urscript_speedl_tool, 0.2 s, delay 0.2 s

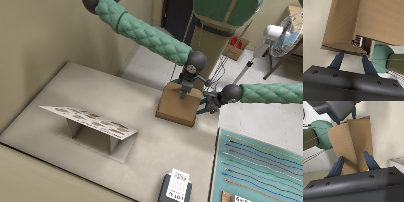R 200 653 476, 1 100 3, -31 3 -95, 61. L 310 765 448, -43 89 13, 31 1 95, 55. Base. Camera 1641, 4 84 53, 100 -5 0

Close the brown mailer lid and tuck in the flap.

speedl(in_tool([0.000, 0.000, 0.000, 0.00, 0.00, 0.00]), a=5) # right
rq_move(114) # right
speedl(in_tool([0.000, 0.000, 0.000, 0.00, 0.00, 0.00]), a=5) # left
rq_move(127) # left
set_base([0.000, 0.000, 0.00])
